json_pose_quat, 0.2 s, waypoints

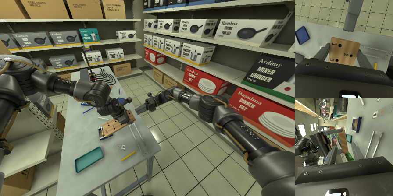R 580 69 1012, -41 87 -27, 39 -9 -91, 45. L 546 125 1000, 46 -25 -85, -82 -50 -29, 80. Base. Camera 136 1 1486, 78 1 -63, 1 -100 0
{"right": {"position": [0.580, 0.069, 1.012], "rotation": [0.604, -0.739, -0.296, 0.036], "gripper": 0.045}, "left": {"position": [0.546, 0.125, 1.000], "rotation": [0.015, -0.823, 0.500, -0.270], "gripper": 0.080}, "base": [0.000, 0.000, 0.000]}

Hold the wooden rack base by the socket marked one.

{"right": {"position": [0.578, 0.073, 1.011], "rotation": [0.605, -0.739, -0.295, 0.036]}, "left": {"position": [0.545, 0.119, 1.003], "rotation": [0.018, -0.816, 0.509, -0.271], "gripper": 0.070}}
